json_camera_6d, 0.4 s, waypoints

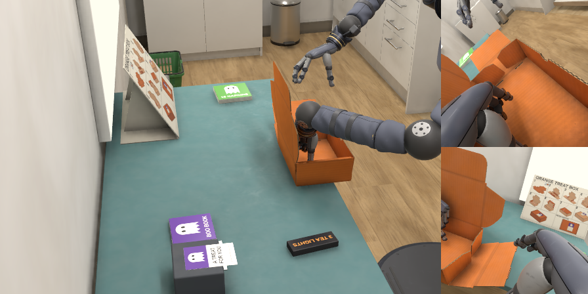R 310 -216 1966, -10 99 7, -98 -9 -17, 96, tips 15 -12 123, 21 101 126, 4 106 125, -13 107 122, -28 105 102. L 256 31 1758, 4 87 50, 1 50 -87, 65, tips 15 7 125, 15 -101 125, 6 -44 74, -10 -40 66, -21 -39 59. Base. Camera 952, -4 -87 -50
{"right": {"position": [0.310, -0.216, 1.966], "rotation": [0.165, 0.082, -0.983, -0.981, -0.091, -0.172], "gripper": 0.096, "thumb": [0.015, -0.012, 0.123], "index": [0.021, 0.101, 0.126], "middle": [0.004, 0.106, 0.125], "ring": [-0.013, 0.107, 0.122], "little": [-0.028, 0.105, 0.102]}, "left": {"position": [0.256, 0.031, 1.758], "rotation": [0.999, -0.044, -0.014, 0.010, 0.498, -0.867], "gripper": 0.065, "thumb": [0.015, 0.007, 0.125], "index": [0.015, -0.101, 0.125], "middle": [0.006, -0.044, 0.074], "ring": [-0.010, -0.040, 0.066], "little": [-0.021, -0.039, 0.059]}, "base": [0.000, 0.000, 0.000]}

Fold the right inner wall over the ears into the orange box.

{"right": {"position": [0.310, -0.216, 1.966], "rotation": [0.165, 0.081, -0.983, -0.981, -0.091, -0.172], "gripper": 0.096, "thumb": [0.015, -0.012, 0.123], "index": [0.021, 0.105, 0.124], "middle": [0.004, 0.106, 0.125], "ring": [-0.013, 0.106, 0.121], "little": [-0.028, 0.104, 0.102]}, "left": {"position": [0.256, 0.041, 1.764], "rotation": [0.999, -0.043, -0.015, 0.009, 0.497, -0.867], "gripper": 0.064, "thumb": [0.015, 0.007, 0.125], "index": [0.015, -0.101, 0.125], "middle": [0.006, -0.044, 0.074], "ring": [-0.010, -0.040, 0.067], "little": [-0.021, -0.040, 0.059]}, "base": [0.000, 0.000, 0.000]}
